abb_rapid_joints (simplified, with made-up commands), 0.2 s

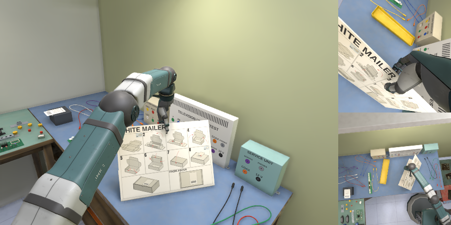R joints -37 56 40 76 -37, 592 386 246, -8 -51 -86, 29 81 -51, 34, tips 15 22 125, 21 70 126, 4 72 125. Torso joints 623. Base. Camera 119 -296 720, 53 73 -43, 83 -56 5
MoveAbsJ [-36.6,56.1,40.0,75.7,-36.8], v10, fine, tool0;
g_MoveTo 34.4;
Set_thumb [15.2,21.5,124.5];
Set_index [21.0,69.9,125.7];
Set_middle [4.2,71.9,125.4];
Set_torso [622.7];
Set_base [0.0,0.0,0.0];

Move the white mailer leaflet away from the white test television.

g_MoveTo 25.7;
Set_thumb [15.2,24.8,124.5];
Set_index [21.0,63.9,125.7];
Set_middle [4.2,66.9,125.4];
